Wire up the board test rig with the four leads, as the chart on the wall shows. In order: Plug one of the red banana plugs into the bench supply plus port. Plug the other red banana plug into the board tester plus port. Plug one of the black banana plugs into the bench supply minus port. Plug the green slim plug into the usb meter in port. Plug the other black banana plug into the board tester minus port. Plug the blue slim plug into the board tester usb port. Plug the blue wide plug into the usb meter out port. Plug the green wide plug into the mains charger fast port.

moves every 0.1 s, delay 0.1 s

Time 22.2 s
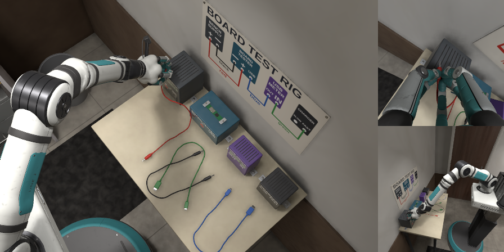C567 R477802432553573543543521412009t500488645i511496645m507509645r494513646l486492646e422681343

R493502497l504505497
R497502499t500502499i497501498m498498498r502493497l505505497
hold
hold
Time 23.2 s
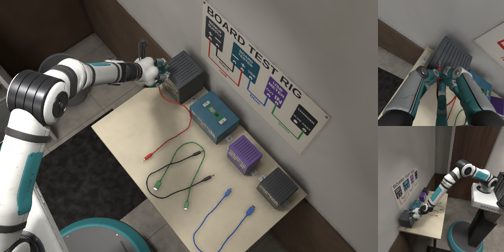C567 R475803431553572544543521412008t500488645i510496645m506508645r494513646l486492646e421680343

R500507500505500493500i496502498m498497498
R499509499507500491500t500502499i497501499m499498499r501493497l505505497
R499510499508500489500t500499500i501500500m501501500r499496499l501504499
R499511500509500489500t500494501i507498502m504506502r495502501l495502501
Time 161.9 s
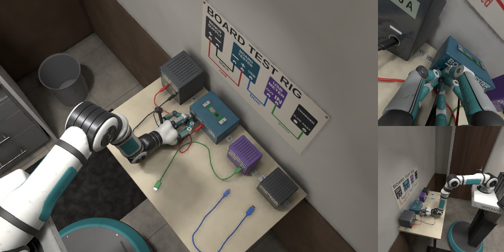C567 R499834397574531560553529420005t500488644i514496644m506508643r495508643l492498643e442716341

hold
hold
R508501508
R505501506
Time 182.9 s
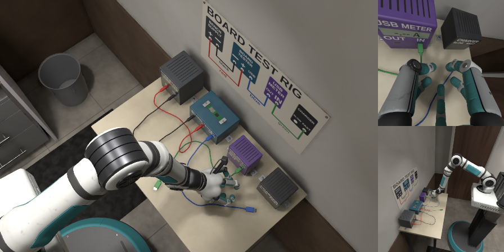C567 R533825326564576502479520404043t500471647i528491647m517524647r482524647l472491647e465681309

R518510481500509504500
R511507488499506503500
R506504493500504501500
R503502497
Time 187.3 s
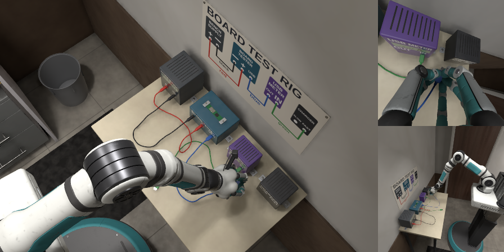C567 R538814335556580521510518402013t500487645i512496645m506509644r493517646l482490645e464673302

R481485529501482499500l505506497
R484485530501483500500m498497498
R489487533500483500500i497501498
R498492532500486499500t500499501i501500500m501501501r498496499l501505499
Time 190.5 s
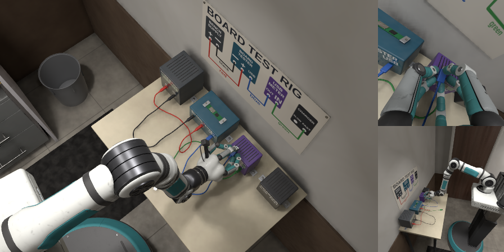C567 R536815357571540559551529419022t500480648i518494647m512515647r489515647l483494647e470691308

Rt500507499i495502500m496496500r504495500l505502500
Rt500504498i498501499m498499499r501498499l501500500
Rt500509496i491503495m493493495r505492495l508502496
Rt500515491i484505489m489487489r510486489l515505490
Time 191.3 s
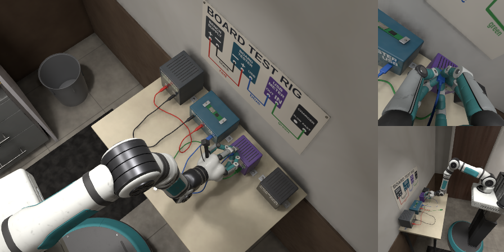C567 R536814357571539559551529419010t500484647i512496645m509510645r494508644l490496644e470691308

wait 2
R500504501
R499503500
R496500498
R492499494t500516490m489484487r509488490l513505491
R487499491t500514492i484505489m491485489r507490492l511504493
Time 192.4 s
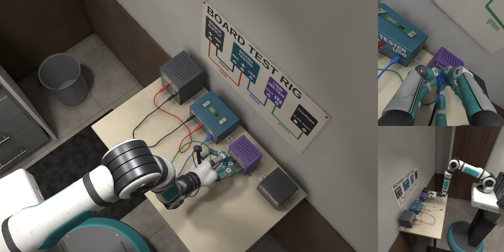C567 R528819351571539559551528419011t500484647i512496645m509511645r494508644l490496644e471696308

R499534502502500497500
R501524504502500498500
R503514505m494487492
R503507505t500512493
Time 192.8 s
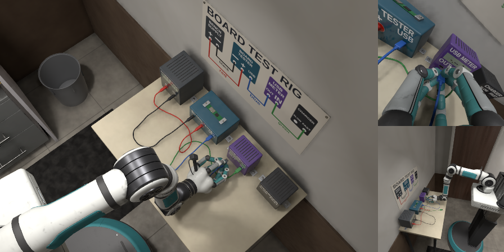C567 R528830351572534560552529420011t500484647i512496645m509511645r494508644l490496644e473708309

R503503504l507504496
R502502502
hold
hold
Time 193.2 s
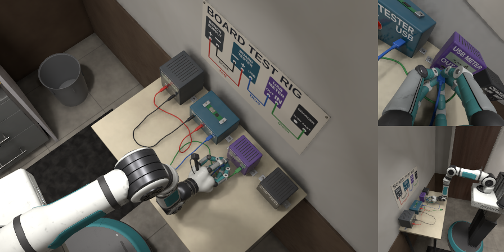C567 R529832353573534560552529420011t500485646i512496645m509511645r494508644l489496644e473710310

hold
R501501503503501500500
R503501505505503500500
R503501505504502500500
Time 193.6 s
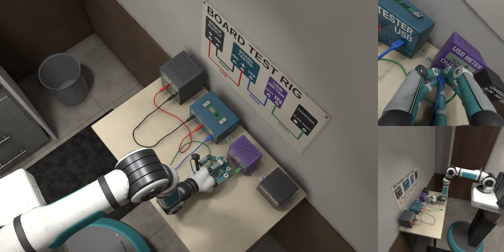C567 R530832353574532560551532420011t500485646i512496645m509511645r494508644l489496644e472711310

R504500505
R504500504m491489492r507491493l511504493
R504501504
R503501503
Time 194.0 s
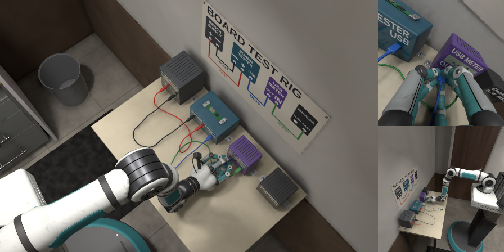C567 R531832355574531560550533420011t500485646i512496645m509511645r494508644l490496644e472712311

Rr508490493l511504493
R503502502t500514492i484505490m490486490r509488491l513504491
R503503502t500515491i482505488m488484488r510486489l515505489
R503504502t500516490m488484487r511486488l516505489
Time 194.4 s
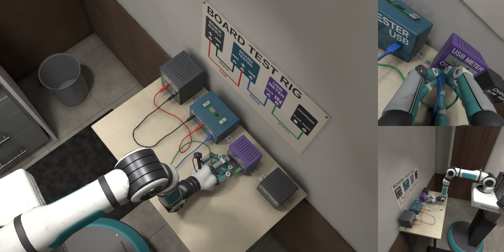C567 R532832355574531560551533420010t500485646i512497645m508511645r494508644l490497643e472713310

R502504501t500516491
R502502502
R502500503
R501499503
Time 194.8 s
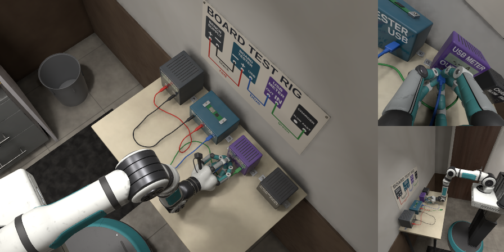C567 R532833355574531560550533420010t500485646i512497645m508511645r494508643l491496643e472713310

hold
hold
R503501504t500518488i478507484m486480484r512483486l519507486
R505501506t500525483i470509476m481474475r517477477l526509478
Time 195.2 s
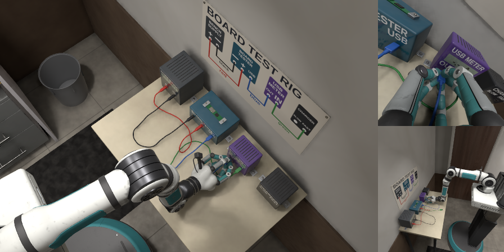C567 R532833355574531560550533420009t500485646i512497645m508511645r494508643l491496643e472713310

R506502507t500525482i469509474m481473474r518476476l527509477
R507502508t500525482l527509477
R509502509
R511502511
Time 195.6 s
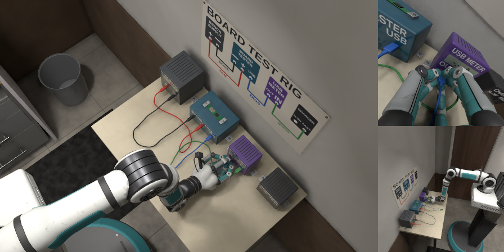C567 R532833355574531560550533420009t500486645i511498644m507512645r495508643l491497643e472714311

R513501512
R514501513
R514502514
hold
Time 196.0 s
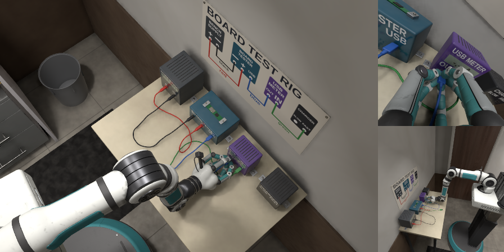C567 R533833355574531560550533420008t500487645i511498643m507512645r495508643l491498642e472714311

R514501513
hold
hold
R511501509499500499500
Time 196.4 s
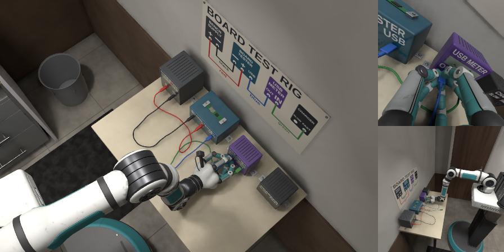C567 R534833356574531560551533420008t500487645i512498643m507512645r495508643l491498642e472714311

R511501508497500498500
R511501507496500498500
R511501508497500498500
R509501509497500498500
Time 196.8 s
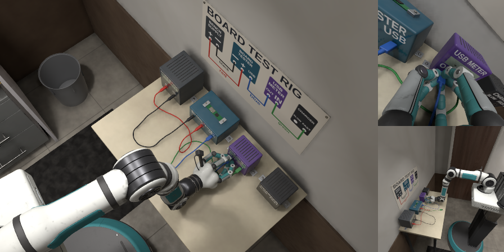C567 R534833356575531559552528419008t500487645i512498643m506512644r494508643l491497643e472715311

R507501511
hold
R508501511501500501500
R509501509501500502500
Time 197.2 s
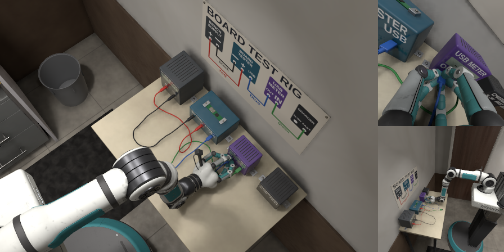C567 R534833356576530558551527418008t500487645i512498643m506512644r494508643l491498643e471715312

R509501508501499502500
R510501508
hold
hold
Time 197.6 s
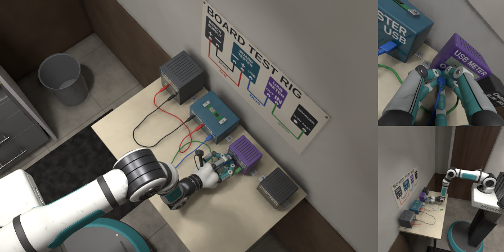C567 R534833356575531559552528419008t500487645i512498643m506512644r494508643l491498643e472714311

R510501508496500497500
R510501508493500495500
R509501509495500496500
R507501511499500500500
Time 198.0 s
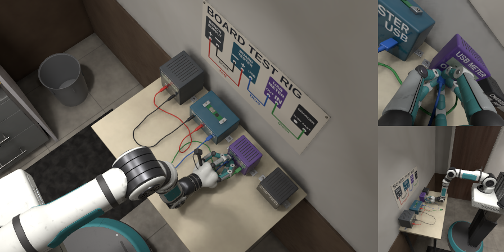C567 R534833356576530557553521418008t500487645i512498643m506512644r494508643l491497643e471715312

R507501510507500507500
R508501509514500512500
R510501507512500511500
R511501506507499506500
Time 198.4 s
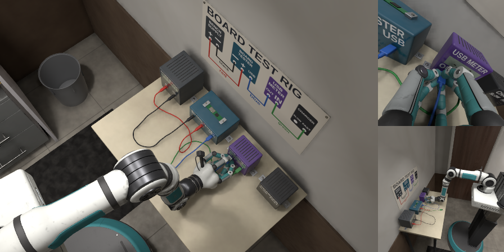C567 R534833356573531561549539422009t500487645i512497644m507512644r495508643l491498643e472714310

R510501507500500501500
R509500509495500497500
R509500509496500497500
R509500509
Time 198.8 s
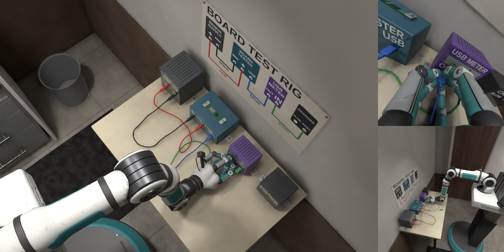C567 R534833356574531560550535421008t500486645i512497644m507512644r495508643l491498643e472715311

hold
hold
R511501510499500500500
R513501511
R513501512499499500500
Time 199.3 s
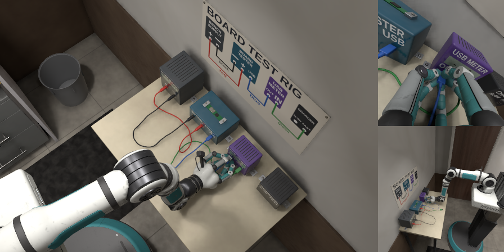C567 R534833356574531559550534420008t500487645i512497643m507512644r495508643l491498643e472715311

hold
hold
R514501513
R515501514
hold
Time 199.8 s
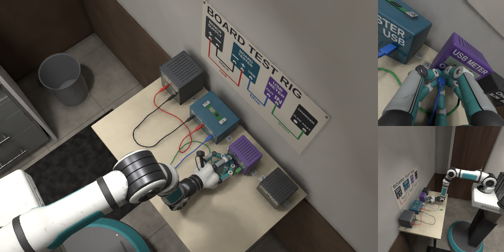C567 R534833356574531560550533420008t500487645i512498643m506512644r495508643l491498643e472715311

hold
R517501515
R518501516
R518501516
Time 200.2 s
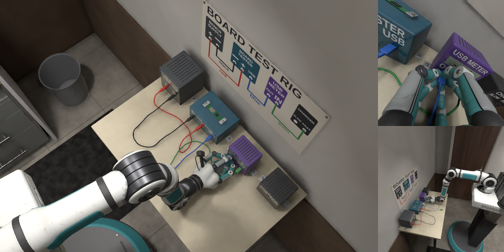C567 R534833357574531560550533420008t500487645i512498643m506512644r494508643l491498643e472715311

hold
hold
R520501517i470508477
R521501518
hold
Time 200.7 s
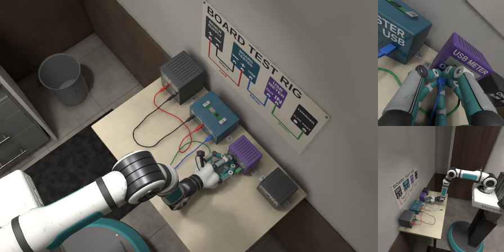C567 R534833357574531560551533420008t500487644i512498643m506513644r495508643l491498642e472715311

hold
R515500513
R510498509
R506498505
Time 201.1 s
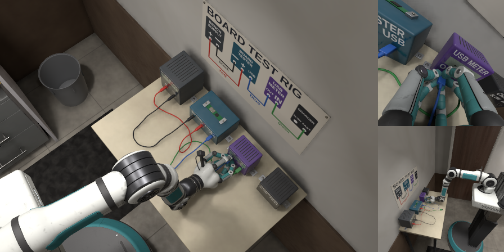C567 R534833357574531560551533420008t500487644i512498643m506513644r495508643l491498643e472715311

R503498503t500523484m483472475r517476476
R503498503t500516490i478506485m488479484r512483485l519505486
Rt500502498i495500497m498493496r501498497l502500498
Rt500492501i508496502m506504501r493509502l489495503
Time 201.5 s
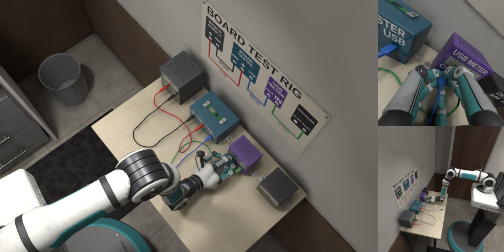C567 R534833357574531560551533421009t500487645i512498643m506513645r495508644l491498643e472714311

Rt500490502i511495504m508506502r492511503l487495504
Rt500491502i512495504m509506502r492511503l488495503
Rt500490503m505504502r494508503l494498502
Rt500491503i510496504m503503501r496505502l499499500
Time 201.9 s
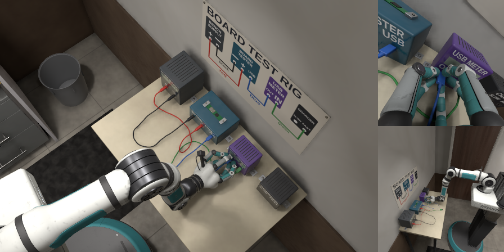C567 R534833357574531560551533421027t500480645i517495644m513517646r487518646l478493646e472714311

Ri510496504m502502501l501500500
R501500502499500500500t500495502i507497503m501501500r499500500l502501499
R500500501498500500500t500502500i499500500m496495498r504493497l507502497
R499500500498500500500t500508497i492503496m492490494r508488493l512504494
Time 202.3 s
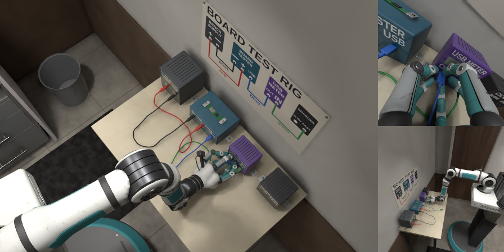C567 R534833356573532560551532420032t500477646i519494645m514519646r486520647l479493646e472713311

R498500499498499500500t500512494i486505493m489486491r510485490l516505491
R496500498497499500500t500497502i505498503m503504503r497504503l494498503
R496499498497499500500m505507505l491497505
R496499498t500493504i512496506m505508504r494509505l489497505
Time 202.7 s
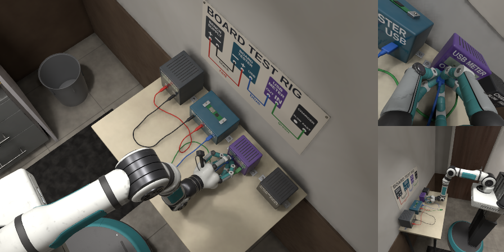C567 R533832356573534560552530420020t500481645i515495644m511514645r490514644l484495644e472711310

Rt500498501i505499502m502503501r495506503l496499501
Rr497505502l500500499
hold
Rr499501500l501500500
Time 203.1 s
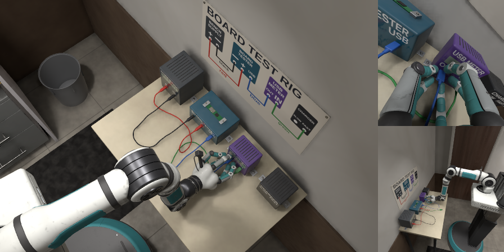C567 R532832355572534560553529420032t500477647i522493647m514519647r485521648l478493646e472711310

hold
Rr499499499
R499502500
Rr500499499
hold
Rr500499500
hold
hold
Rr499499500
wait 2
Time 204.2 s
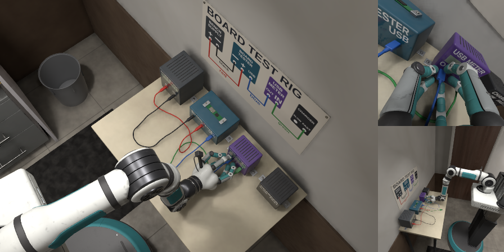C567 R532832355572534560553529420030t500477647i522493647m514519647r486518647l478493647e473711310

Rt500504500i496501500m497496500r502497500l504501500
Rt500506500i494502500m496495500r503496500l505502500
Rt500506500r503496500l505502500
Rt500506500i494502500m496495500r504496500l505502500
Rt500506500i494502500m496495500r504496500l505502500
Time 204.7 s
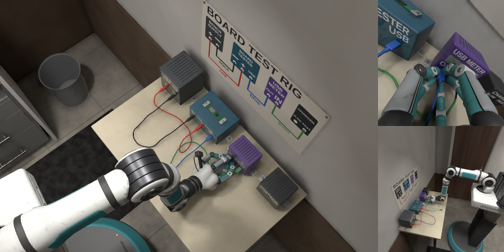C567 R532832355572534560552529420019t500483647i517495647m510515647r489514647l483495647e473711310

Rt500501499i494502499m496495499r504496499l506502499
Rt500503499i497501499m498497498r501498499l502500499
Rt500514493i485505491m490485490r509487491l515504491
Rt500523486i474508480m482475478r516478480l527508480
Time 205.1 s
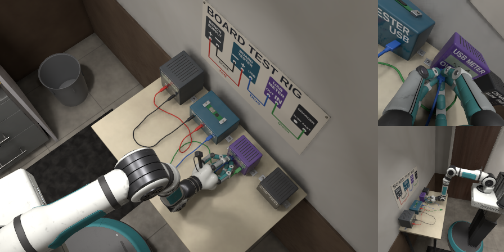C567 R532832355572534560552529420014t500484648i512496647m509513648r492511647l487496647e472711310

Rt500529479i467511470m478468468r521472471l534511471
Rt500527481i468510473m479469471r520474474l531510474
Ri469510473m480470471l530509474
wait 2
R501500502
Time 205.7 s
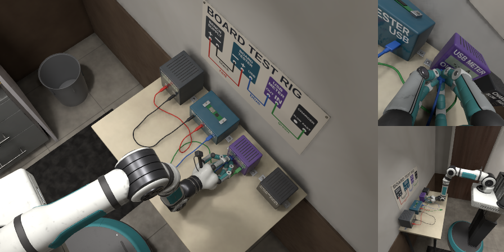C567 R532832355573534560553529420010t500487647i510497645m507512647r493509645l490497645e472711310

R503501503
R505501504
R507501506
R508501507
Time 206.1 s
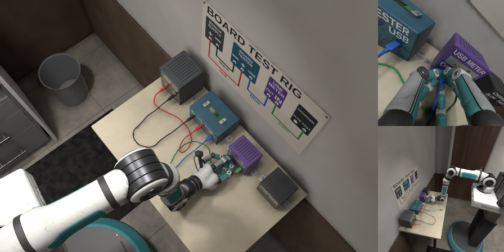C567 R532833355572534560553529420009t500487647i510497645m507512647r493509645l490498645e472711310

R510501508t500527481m480469471r519474474l531509474
R511501509i468510473m479469470r520474473l531509473
R512501510
R513501511
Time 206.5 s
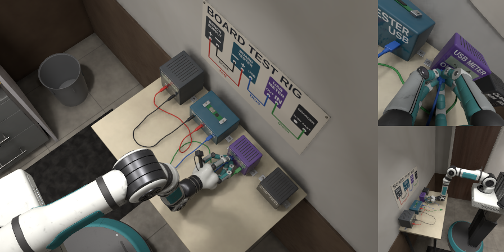C567 R533833355572534560552529420009t500487647i510498645m506512647r493509645l490498645e472712310

hold
hold
R514502512
R516502513
hold
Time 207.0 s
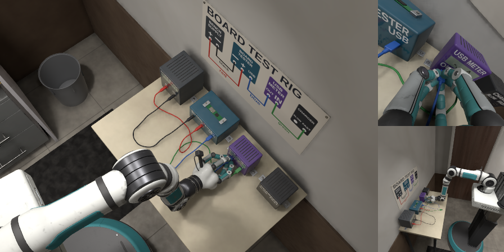C567 R533833356573534560552529420009t500487646i510498645m506513646r493509645l490498645e472712310

hold
R512500510
R507499506
R503499503
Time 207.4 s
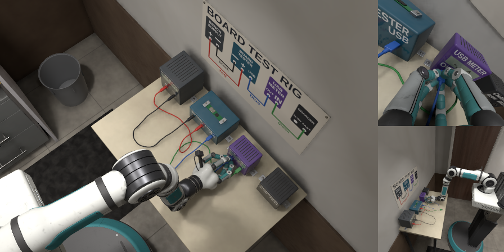C567 R533833356572534560553529420009t500487646i510498645m506513646r493509645l489498645e472712310

R500499500
R500499500
hold
hold
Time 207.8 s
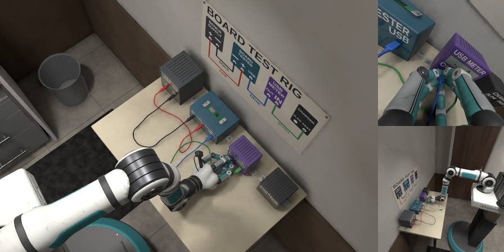C567 R532833355572534560553529420009t500487647i510498645m506512647r493509645l490498645e473711310

R502500502t500524483i471508476m482471473r518476476l528508476
Rt500511492i486504489m491484487r509489489l514503489
R501499501499500502500t500495498i506497499m503501497r497505499l494497499
R498498499498500503500t500489500i513495502m508507500r493511502l488495502
